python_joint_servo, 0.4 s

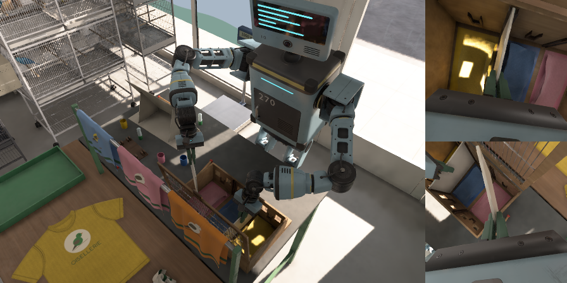R joints 119 27 -115 87 108 -53 -1, 559 -86 254, 20 31 -93, 82 -57 -1, 4. L joints 86 36 -91 91 62 -71 60, 549 193 101, 30 0 -96, 0 -100 0, 5. Torso joints 498. Base. Camera 1109 559 1242, -50 -48 -72, -69 72 0
right.servo_j([2.083, 0.464, -2.003, 1.517, 1.877, -0.924, -0.014])
right.gripper.move(0.004)
left.servo_j([1.502, 0.637, -1.588, 1.589, 1.075, -1.233, 1.046])
left.gripper.move(0.005)
torso.move(0.498)
base.move(0.000, 0.000, 0.000)

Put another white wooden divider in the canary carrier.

right.servo_j([2.085, 0.462, -2.001, 1.512, 1.879, -0.926, -0.016])
right.gripper.move(0.000)
left.servo_j([1.490, 0.631, -1.592, 1.578, 1.059, -1.223, 1.053])
left.gripper.move(0.000)
